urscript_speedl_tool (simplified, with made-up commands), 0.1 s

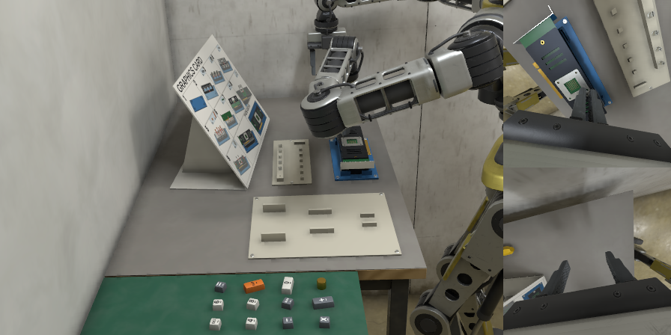R 184 601 1760, 0 100 0, 100 0 -4, 67. L 189 646 1426, -1 100 0, -70 -1 71, 7. Base. Camera 722, -3 46 89, 100 7 0

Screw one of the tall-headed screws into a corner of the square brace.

right: speedl(in_tool([0.000, 0.000, 0.000, 0.00, 0.00, 0.00]), a=5)
right: rq_move(101)
left: speedl(in_tool([0.000, 0.009, 0.030, 0.00, 0.00, 0.00]), a=5)
left: rq_move(255)
set_base([0.000, 0.000, 0.00])
